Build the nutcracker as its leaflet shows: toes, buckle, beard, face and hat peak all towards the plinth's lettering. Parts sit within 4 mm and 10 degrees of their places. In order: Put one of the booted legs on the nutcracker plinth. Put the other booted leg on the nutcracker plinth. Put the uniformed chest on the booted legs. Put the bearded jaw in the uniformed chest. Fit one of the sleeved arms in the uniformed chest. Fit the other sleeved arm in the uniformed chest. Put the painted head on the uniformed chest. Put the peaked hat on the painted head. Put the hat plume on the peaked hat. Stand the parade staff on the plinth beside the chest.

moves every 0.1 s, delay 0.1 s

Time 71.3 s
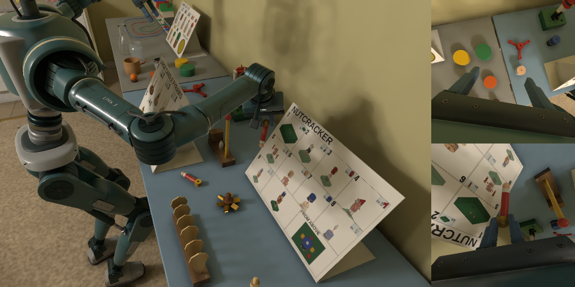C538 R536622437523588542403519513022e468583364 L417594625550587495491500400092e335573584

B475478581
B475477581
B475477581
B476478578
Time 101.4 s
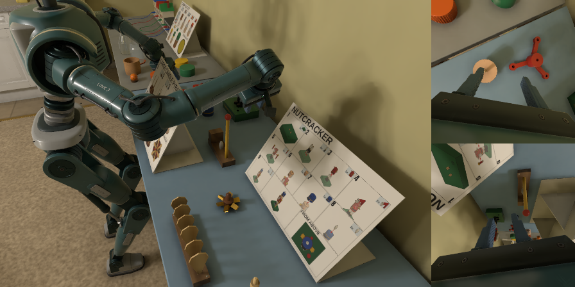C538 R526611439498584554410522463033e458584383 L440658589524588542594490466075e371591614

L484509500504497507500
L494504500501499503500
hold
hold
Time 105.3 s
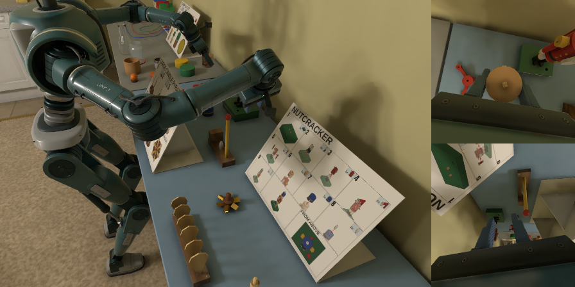C538 R526611439498584554410522463033e458584383 L494626567547587514527500404053e404581602

L543471457500524500500e535484470
L542472458500524499500
L534477465500520499500
L525482474500515499500
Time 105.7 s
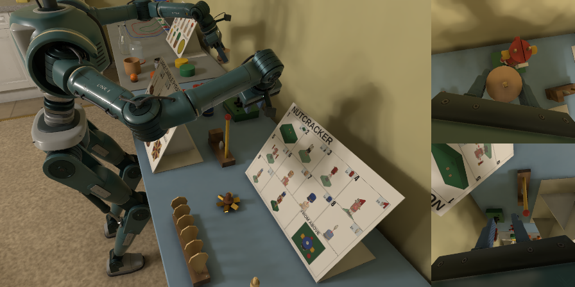C538 R526611439498584554410522463033e458584383 L512614549549587496492500400053e419575589

L513491487
L504497496500502500500
hold
hold
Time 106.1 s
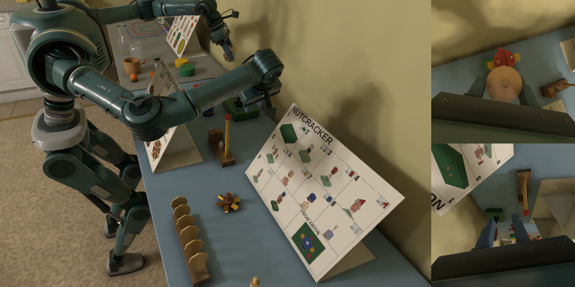C538 R526611439498584554410522463033e458584383 L517611544549587491482500402053e424574582

hold
hold
L508502499
L516505497
L524508495500499500500
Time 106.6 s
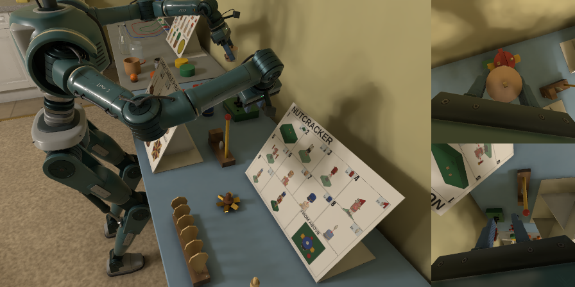C538 R525611439498584554410522463033e458584383 L519611544549587491482500402053e425574581

L528509495
L524509496
L517509497500499499500
L509505498
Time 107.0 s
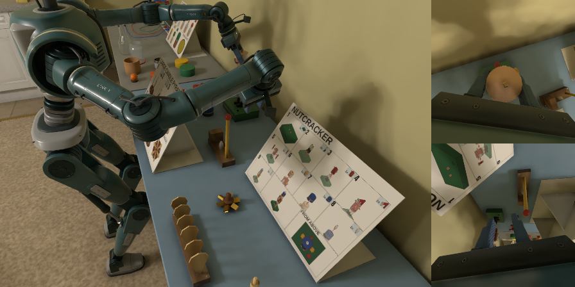C538 R526611439498584554410522463033e458584383 L529615541548587491483500401053e431575570

hold
hold
hold
L500500500
L500502500
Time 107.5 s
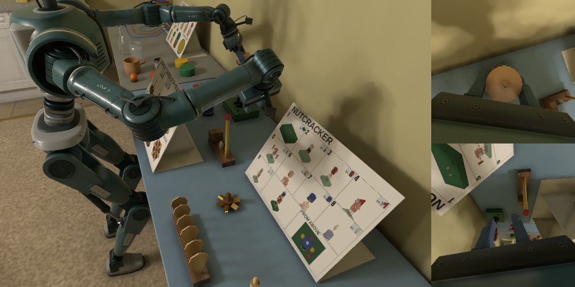C538 R526611439498584554410522463033e458584383 L530616541549587492484500401053e432576567

L500504500
L500505500
L500505500
L500506500
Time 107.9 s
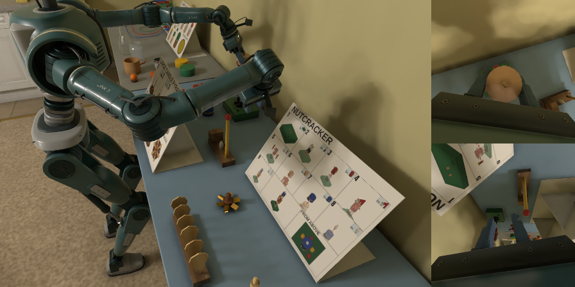C538 R526611439498584554410522463033e458584383 L530618541549587492484500401053e432576567

L500506500
L500506500
L500505500
L500503500
